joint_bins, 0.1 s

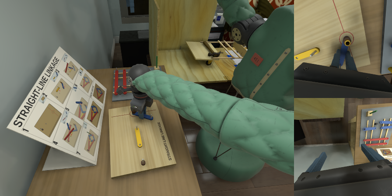R joints -18 126 26 100 124 -88 23, 685 -511 321, 0 0 -100, 0 100 0, 110. L joints 109 29 -112 102 -76 75 31, 757 32 33, -1 1 -100, -61 -80 0, 17. Torso joints 476. Camera 845 466 576, -17 -69 -71, -97 26 -1

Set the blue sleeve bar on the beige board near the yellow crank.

128 128 128 128 128 128 128 255 128 128 128 128 128 128 128 65 128
